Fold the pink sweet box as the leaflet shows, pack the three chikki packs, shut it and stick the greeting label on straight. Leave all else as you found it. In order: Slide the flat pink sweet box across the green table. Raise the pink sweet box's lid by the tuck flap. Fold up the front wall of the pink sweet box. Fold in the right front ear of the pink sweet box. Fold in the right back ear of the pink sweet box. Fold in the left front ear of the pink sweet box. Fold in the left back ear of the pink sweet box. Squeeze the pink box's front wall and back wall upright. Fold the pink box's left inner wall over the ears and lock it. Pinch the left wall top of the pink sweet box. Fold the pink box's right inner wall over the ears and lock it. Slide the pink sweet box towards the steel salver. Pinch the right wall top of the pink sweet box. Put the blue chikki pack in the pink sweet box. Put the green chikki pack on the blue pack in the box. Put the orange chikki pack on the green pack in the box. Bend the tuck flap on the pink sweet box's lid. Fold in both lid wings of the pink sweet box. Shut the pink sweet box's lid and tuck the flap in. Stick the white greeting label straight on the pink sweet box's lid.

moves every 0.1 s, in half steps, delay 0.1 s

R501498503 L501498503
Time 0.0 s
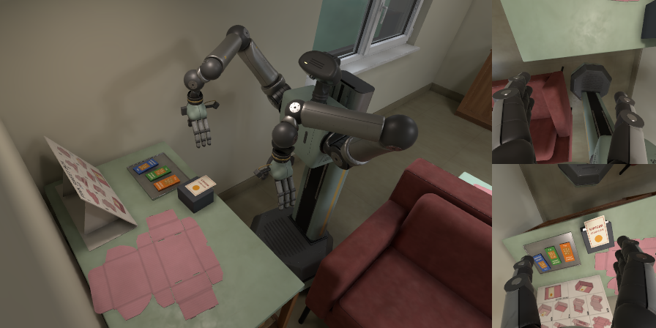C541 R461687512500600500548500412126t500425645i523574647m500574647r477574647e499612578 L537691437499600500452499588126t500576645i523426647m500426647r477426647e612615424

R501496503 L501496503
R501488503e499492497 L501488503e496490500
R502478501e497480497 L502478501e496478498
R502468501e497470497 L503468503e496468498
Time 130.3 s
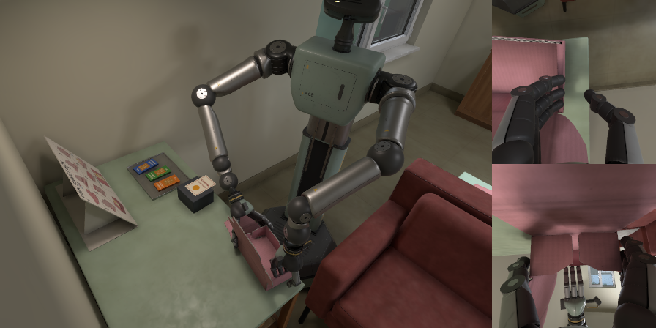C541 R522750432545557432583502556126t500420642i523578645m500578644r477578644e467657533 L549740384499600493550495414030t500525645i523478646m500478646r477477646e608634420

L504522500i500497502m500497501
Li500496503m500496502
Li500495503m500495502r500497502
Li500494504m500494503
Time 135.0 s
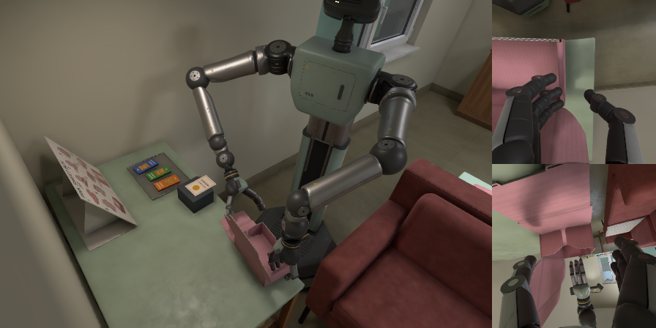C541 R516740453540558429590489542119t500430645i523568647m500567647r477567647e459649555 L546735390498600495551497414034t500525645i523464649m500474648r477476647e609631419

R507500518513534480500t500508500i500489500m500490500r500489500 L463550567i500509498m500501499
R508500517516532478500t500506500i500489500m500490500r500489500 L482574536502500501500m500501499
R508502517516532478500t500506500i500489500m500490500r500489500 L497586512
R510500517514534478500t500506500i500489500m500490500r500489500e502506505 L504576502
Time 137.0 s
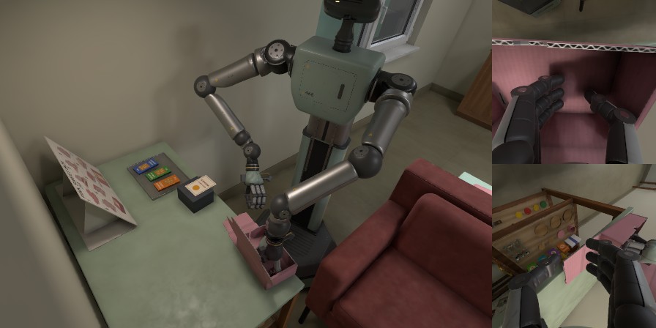C541 R524753474507569428547434441037t500471645i523526646m500526647r477526646e466664566 L537755404497600498551500414031t500526645i523477646m500477647r477476647e599644426

R516558524484504502500 Li500500502
R502570505475504502500
R492580483466506503500e563576479 Lt500499500
R484568467469504502500 Lt500499500
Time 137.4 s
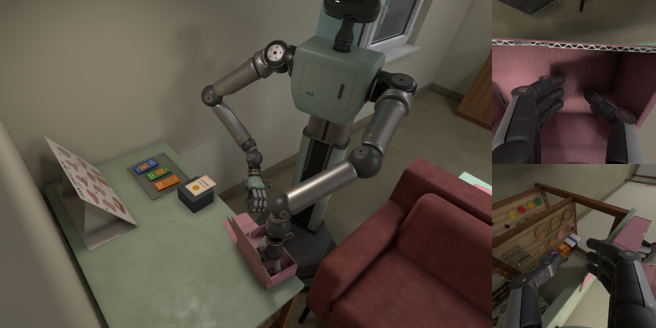C541 R526767478504558419546427450038t500471645i523528646m500527647r477527647e474677567 L537755404497600499551501414031t500525644i523478646m500476647r477476647e599644426

R480550461475504502500 Li500498502
R476516459
R480484461504500502500 Li500497502
R486456472523498501500
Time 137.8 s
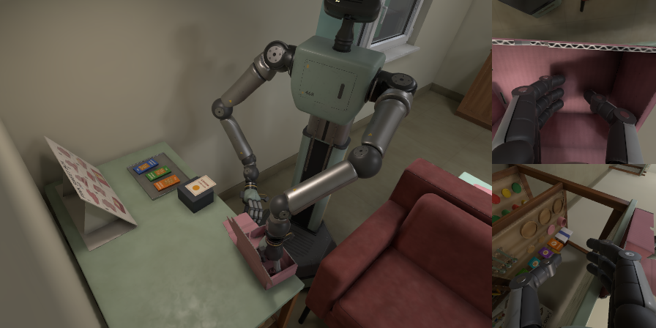C541 R522777471502543410546419463039t500471645i523528646m500528647r477528647e484688562 L537755404496600499551501414031t500525644i523478646m500476647r477476647e599644427

R497440486537496501500 Lt500500501m500501500
R498432499541490496500e425408498 Li500497502
R493432501539484491500e427398497
R487432494532482492500 Li500496502
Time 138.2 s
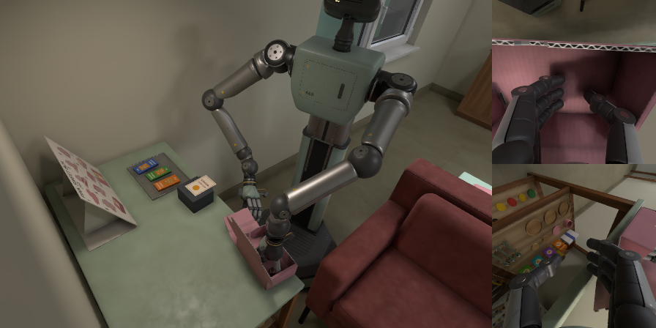C541 R521767468505561421547429448039t500471645i523528646m500528647r477527647e472674561 L537755404496600499551501414030t500524645i523477646m500477647r477476647e599644427

R487436484521482496500r500501500 Lt500501501
R491440475517486496500 Lm500499500
R495442467517492496500
R496446459518498494500 Li500496503
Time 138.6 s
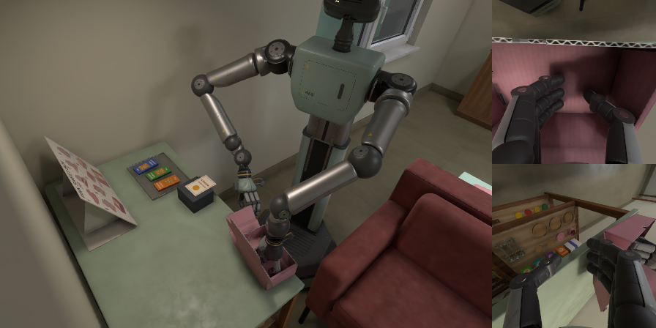C541 R518754465515574434551437441039t500471645i523528646m500528647r477527647e463658560 L537755404497600498551500414029t500524645i523477646m500477646r477476647e599644426

R496450453518502494500e491464446 Lt500502500
R496458448516506494500e496470439
R496466448513510495500r500502500 Lt500502500
R501480468508508497500r500501500
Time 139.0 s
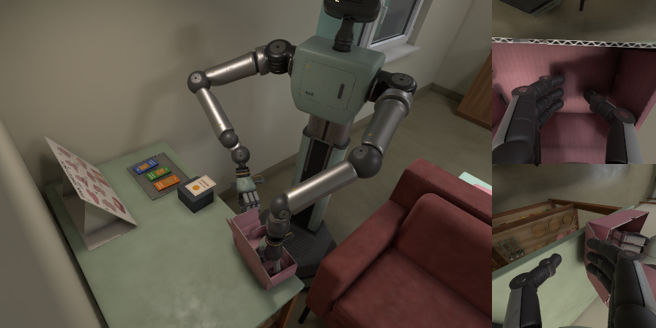C541 R517743456518580443548442434039t500471645i523528646m500528647r477528646e461651550 L537755404496600499551501414031t500525645i523478646m500476647r477476647e599644426

R503492488 Lt500502501i500495503
Rr500499500 Li500494503
hold
hold
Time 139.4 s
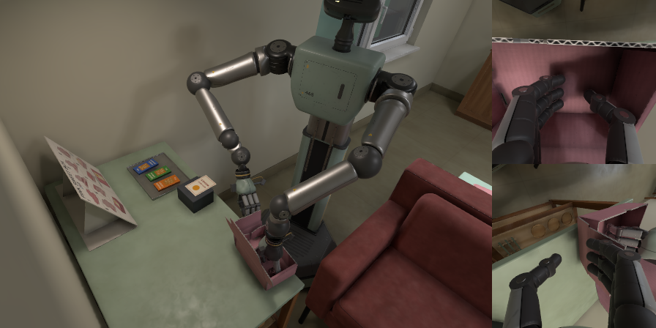C541 R516741452517582445544444430039t500471645i523527646m500528647r477529646e461650546 L537755404496600499551501414031t500525645i523478647m500476647r477476647e599644426

hold
R503498497 Lt500503500i500493502
Ri500501501
R503500497
Li500493503
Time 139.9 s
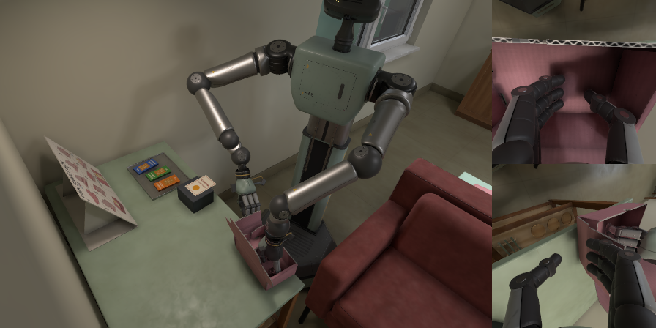C541 R517741452517582445544444430039t500471645i523528647m500528647r477528646e461650546 L537755404496600499551501414031t500525644i523477646m500476646r477476647e599644426

Ri500501500
Li500492503m500501500
R498496488504500502500 Lt500502501
R495488467508498506500
R495482450510496507500
R503488447508496501500
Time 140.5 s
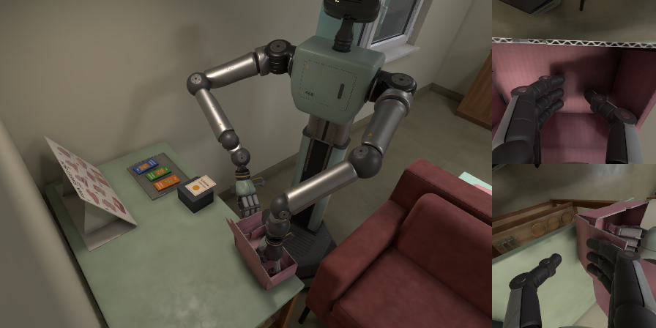C541 R516740449516583447546446429039t500471645i523528647m500528647r477528646e462649542 L537755404496600498551501414031t500525645i523477646m500477646r477476647e599644426

R509496447504494495500
R514508452499494491500 Li500492503
R517514455495494491500
R520518459492492492500i500506501 Lt500503501
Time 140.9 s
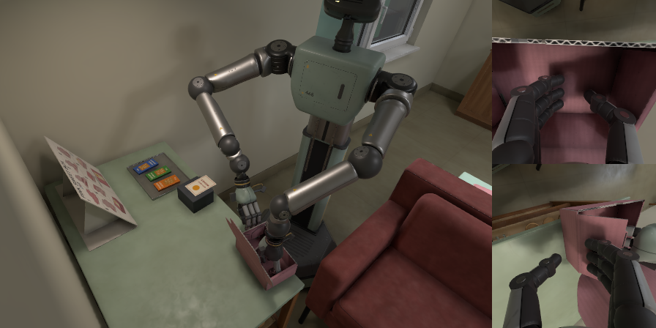C541 R517739438520585451547447429038t500471645i523524646m500526646r477528646e465649532 L537755404496600498551501414030t500525645i523477646m500477646r477476647e599644426

R519516471494494493500i500508502e513512480 Li500491504
R512510488i500508502
hold
hold
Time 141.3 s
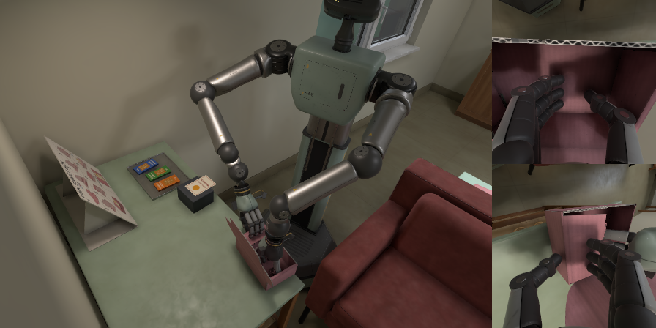C541 R520742432527582449548443433039t500471645i523529647m500528647r477528646e467651529 L537755404496600499551501414031t500525645i523477646m500477646r477476647e599644426

Lt500502501
R503508499510500507500t500503500i500497500m500496500r500497500
R503520497529502519500t500505500i500495500m500495500r500495500
R505530493541502526500
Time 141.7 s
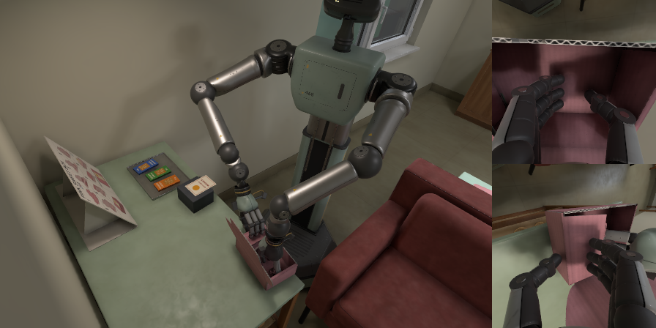C541 R520742432525583451548445432039t500471645i523532647m500528647r477527646e468651527 L537755404496600499551501414031t500526645i523477647m500477646r477476647e599644426

R508532491546502530500t500504500i500494499m500499499r500496500
R506532492545504528500i500494499
R505532493540504524500t500504499i500497499m500497499 Li500491503
R498530490536502518500t500505499i500499500
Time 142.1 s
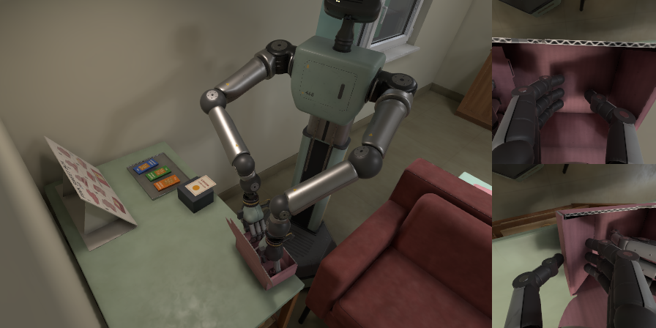C541 R521748431507597478554478419032t500476645i523525646m500525646r477523646e481648505 L537755404496600499551501414031t500526645i523477647m500477646r477476647e599644426

R488526488530500506500i500499500m500495500r500497500 Lt500501500
R486518487520500500500t500506498r500496499
Rt500507498i500497499r500496499
Rt500508498i500496500m500497500r500496499
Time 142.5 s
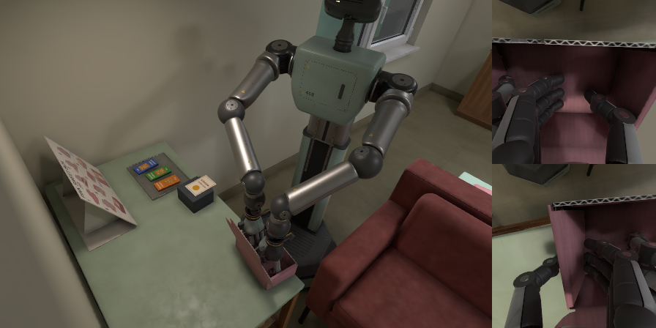C541 R519753429500600499555500416027t500477644i523524646m500522646r477522646e497649492 L537755403496600499551501414031t500525645i523476647m500477646r477476647e599644426

Ri500496499
Rt500509497m500496499r500496499 Li500491502
R499500497t500510497i500497499m500496499r500495499
R498500499m500495499
R497500501t500511497r500494499
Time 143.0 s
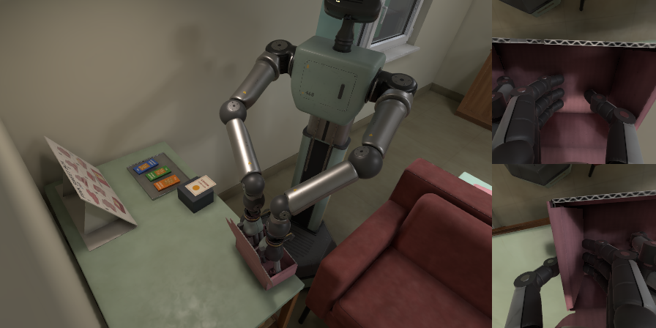C541 R518754430500600500555500416024t500479644i523521646m500520646r477520646e498649491 L537755403496600499551501414031t500525645i523476646m500477646r477476647e599644426

R497500501t500512496i500496499m500494498
R497500503t500512496i500495499r500493498 Li500492503
R497500503t500513496i500494499m500493498r500492498
R497498503m500492498r500491498
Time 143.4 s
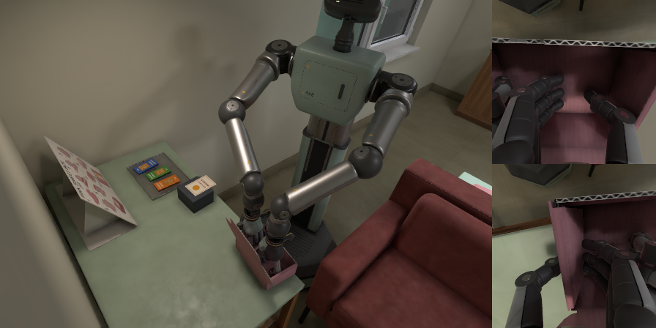C541 R518754430500600500555500416022t500481644i523520646m500520646r477520646e497649492 L537755403496600498551500414030t500525645i523476646m500477646r477476647e599644426

R494498504t500514495i500493498m500491498r500490497
R494500504
Rt500515494i500491498m500489497r500489497 Li500493503
hold
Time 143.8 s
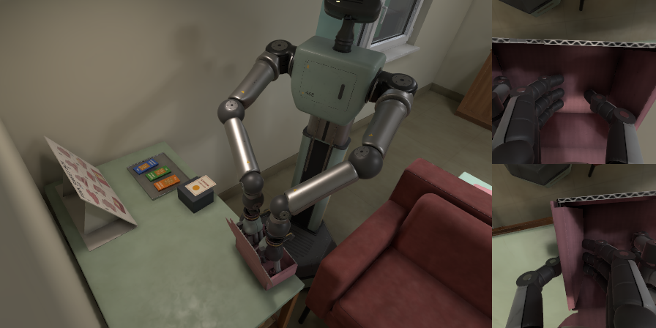C541 R518754430500600500555500416020t500482644i523520646m500520646r477520646e496649492 L537755403496600498551500414030t500525645i523476646m500477646r477476647e599644426

Rt500516493i500491497m500489496r500488496
Rt500517493i500491497m500489496r500488496
Rt500518492i500491497m500489496
hold
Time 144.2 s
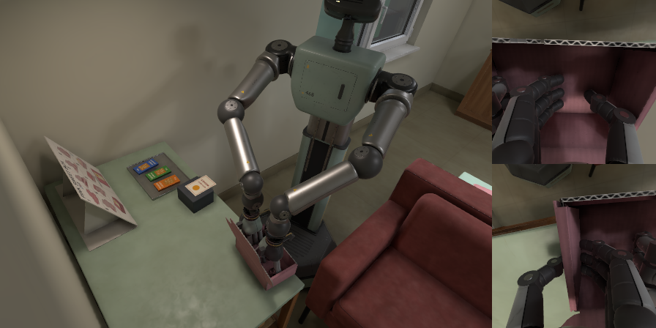C541 R518754431500600500555500416013t500485643i523516645m500515645r477515645e496649493 L537755403496600498551500414031t500525645i523476646m500477646r477476647e599644426

Rt500517492i500492498m500490497r500490497 Li500493504
Rt500517492i500493498m500491497r500490497
R502494496t500517492i500493498m500491497r500491497
Rt500517492i500493498r500491497
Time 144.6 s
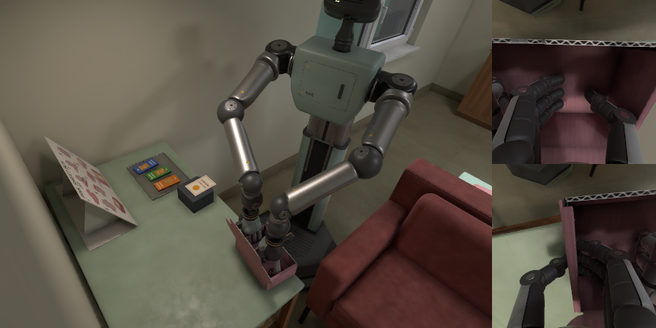C541 R517754431500600500555500416004t500489642i523511644m500511644r477511645e496649493 L537755403496600499551501414031t500526645i523477647m500477646r477476647e599644426

Rt500518491m500491497r500490496
Rt500519491i500492497m500490497r500489496 Li500492503
Rt500520490i500491497
Rt500521489i500491496m500489496r500489496
Ri500490496r500488495 Lt500499500i500491503
Rm500501499r500500499
Rm500507499r500507499
hold
Ri500488495m500507498r500507498
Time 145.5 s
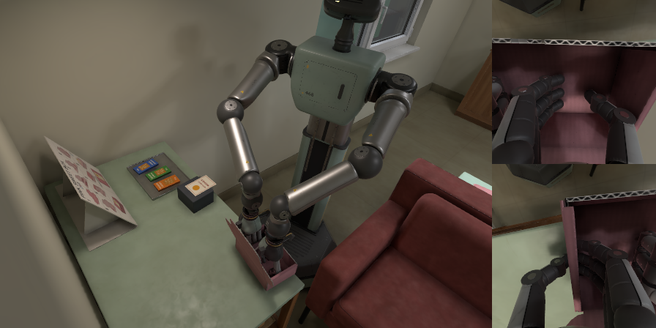C541 R517754431500600500554501416005t500490642i523512645m500513645r477513645e496649493 L537755403496600499551501414031t500526645i523477647m500477646r477476647e599644426

Rt500518490m500506500r500508499
Ri500486494m500503501r500505500
Rm500500501r500501501 Li500490503
hold
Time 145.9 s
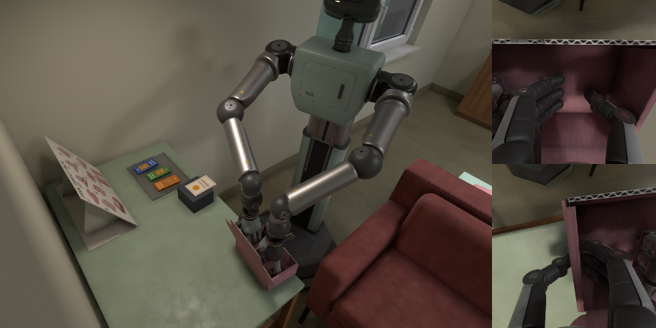C541 R517754431500600500554500416010t500492642i523513645m500520644r477522644e496649493 L537755403496600499551501414031t500525645i523477647m500477646r477476647e599644426

hold
hold
R505498498484498506500
R504498500468498513500e449498537 Lt500499499i500489503
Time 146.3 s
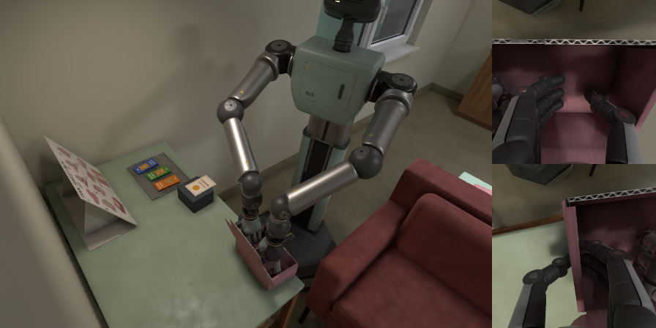C541 R517754431500600500554500416009t500492642i523513645m500519644r477521644e496649493 L537755403497600499551500414031t500525645i523477647m500477646r477476647e599644426

R504498502460496511500
R504498502459494509500
R504498500459492509500
R503498499461492509500 Lt500501501i500488503
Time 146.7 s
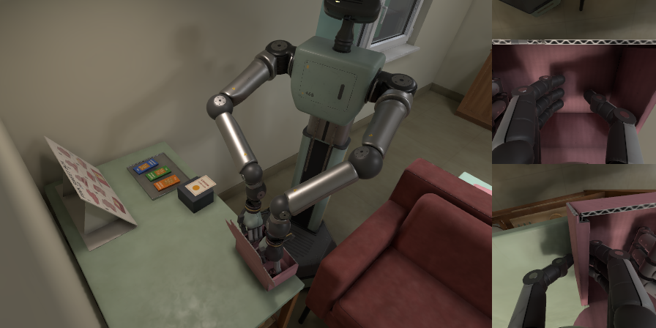C541 R517754432492597475556484419009t500492642i523513645m500519644r477520644e484650502 L537755403496600499551501414030t500524644i523478646m500477646r477476647e599644426

R503496499461490509500e466506544
R504496500461490509500
R504496500464490513500 Li500487504
R504496500471492516500
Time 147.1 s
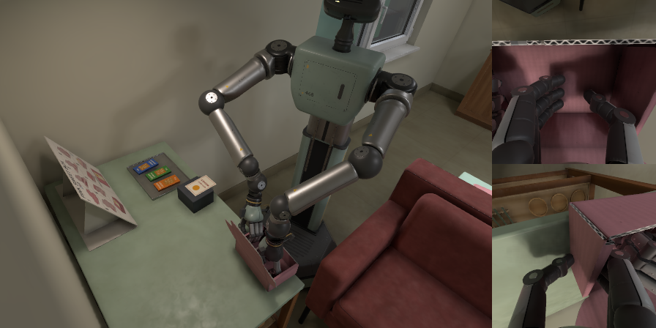C541 R516754431489586450562467429009t500492642i523513645m500519644r477520644e477651512 L537755403496600498551500414029t500524645i523478646m500477646r477476647e599644426

R505498498477494518500
R505500498481494518500 Li500486504
R507504499487496516500e515502480 Lm500499500
R506508501489496515500
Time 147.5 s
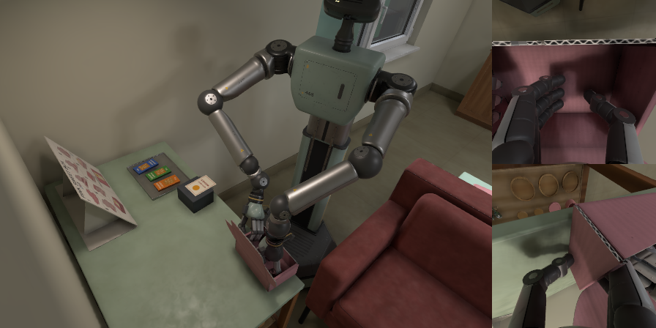C541 R517754431482575436569463437009t500492642i523513645m500519644r477520644e476653514 L537755403496600498551500414030t500524645i523478646m500477646r477476647e599644426

R506512501490496513500 Lt500502500i500485503
R504516500490496513500
Lt500502501
R504516502 Lt500502501
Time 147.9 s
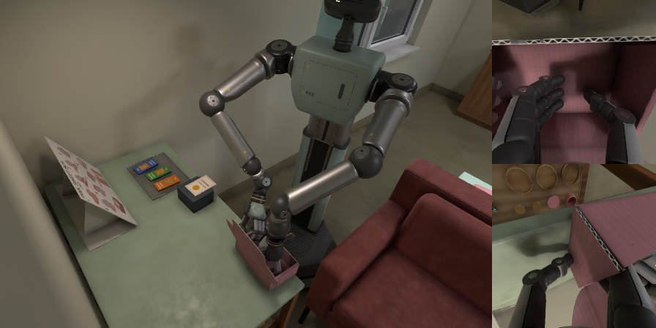C541 R517753431477571433569464438010t500492642i523513644m500519644r477520644e477653512 L538755403496600498551500414030t500525645i523478646m500477646r477477647e599644426

hold
Li500484504
Rt500495502i500506503m500503502r500503502
R504510500498496504500t500494503m500500502r500499502
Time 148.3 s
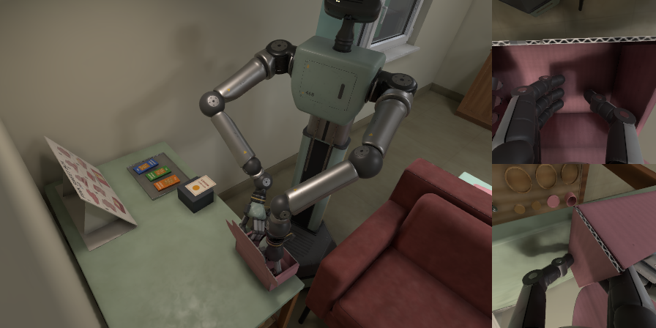C541 R517754431477571433569463438010t500492642i523513644m500519644r477521645e477654512 L538755403497600498551500414030t500525645i523477646m500477646r477477647e599644426

R503504497503498497500m500499502
R505502493517500492500m500497501r500497501
R501498492533500490500m500495500r500496500
R501498492542502488500m500495500r500495500 Li500483504
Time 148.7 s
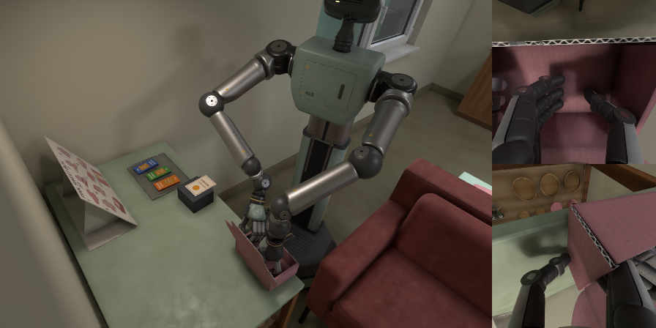C541 R517754430481579441567466434015t500486645i523518646m500519647r477520647e477655514 L538755403497600498551500414031t500525645i523477646m500477646r477477647e599644426

R501500492546502485500m500495500r500495500 L504512506
R501500492549504482500m500495500r500495500 L504474506
R501500492551504483500m500495500r500495500 L502424505
R502502494550504485500m500495500r500495500 L503388497t500500499i500500499
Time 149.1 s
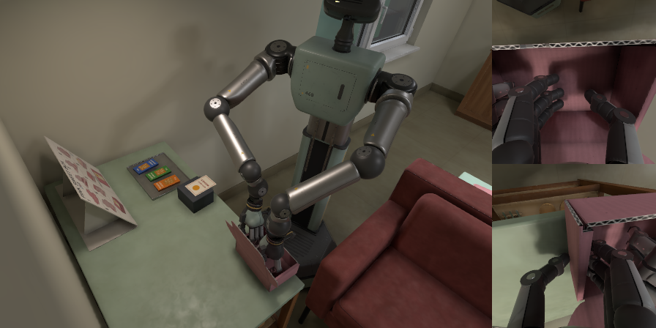C541 R517754429491595471562483423010t500485645i523519647m500513647r477514647e483656507 L538751404497600498550500414032t500526645i523465650m500477646r477477647e601643425

R503502497548504484500m500495500r500495500e586482422 L509380495t500499500i500511498
R504500502533502488500m500494500r500495500 L531400474502498501500i500513497
R503498503515500496500m500500499r500495500 L559432443504494502500i500509498e556458476
R482498506504496500500t500509497i500496499m500496498r500497499 L580456421505490504500e569468475
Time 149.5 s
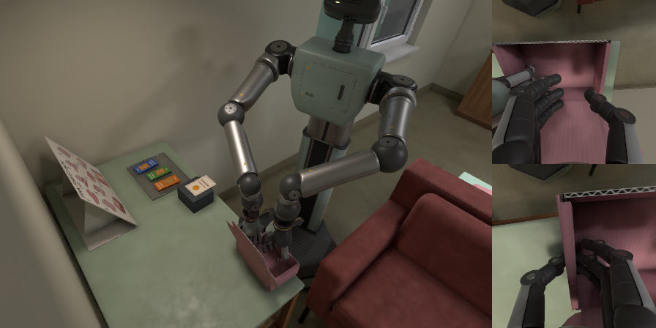C541 R517754429500600499560500420007t500484646i523519647m500509647r477509647e497652493 L542729399495600498552501414031t500525645i523473648m500476646r477476647e609629419

R457498503500488500500t500520491i500490497m500491496r500493497 L587466413505490504500i500502499
R439498504498484499500t500528484i500486494m500485493r500488493 L591470411505490504500
R437500505500482500500i500488495m500484492r500487493 L587472413505492504500
R438500508500482500500t500526485m500481491r500486493 L561478439503494503500
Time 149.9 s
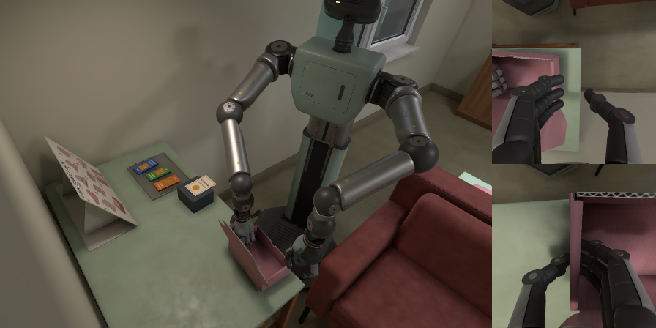C541 R508754429500600500567500425003t500489644i523513645m500510647r477508646e495651494 L561722380492600501558506418031t500525645i523476646m500476646r477477647e625623414

R438498508500482500500t500525486i500491497m500481492 L528490475
R438498508499482502500
R436500507499482502500
R438500508500482500500
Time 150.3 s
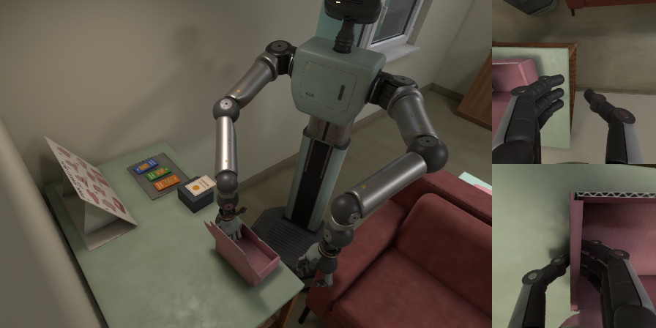C541 R495754430500600500576500435003t500489644i523512645m500510647r477508646e492649496 L567720374491600502559507420031t500525645i523476646m500476646r477477647e631622413

R440498509500482500500
R458498506500486500500
hold
R500498504
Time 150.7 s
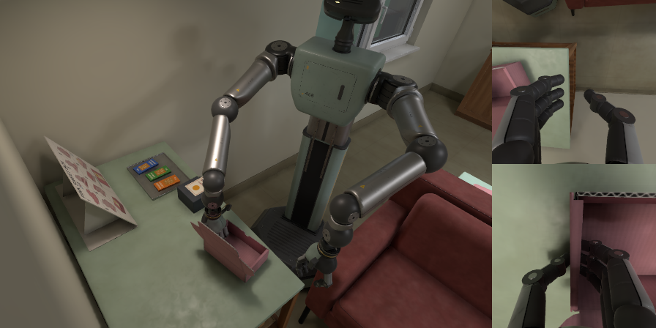C541 R484754430501600500583499444003t500489644i523512645m500510647r477508646e491648496 L566720374491600502559507420031t500525645i523476646m500476646r477477647e630622413

hold
hold
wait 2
R501498507 L498498504
R501498509
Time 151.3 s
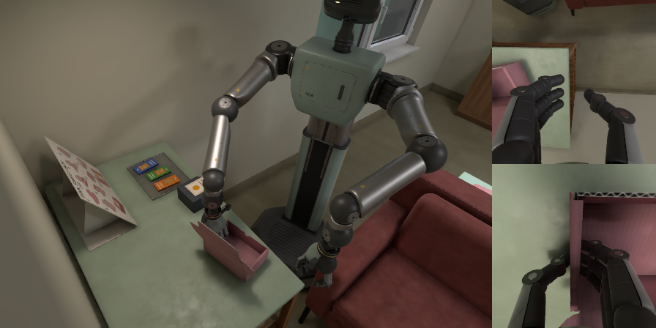C541 R484754430500600500583500444003t500489644i523512645m500510647r477508646e491648496 L566720374491600502559507419031t500525645i523476646m500476646r477477647e630622413

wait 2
R500498504
hold
R500498504499496502500
R500498504499492502500
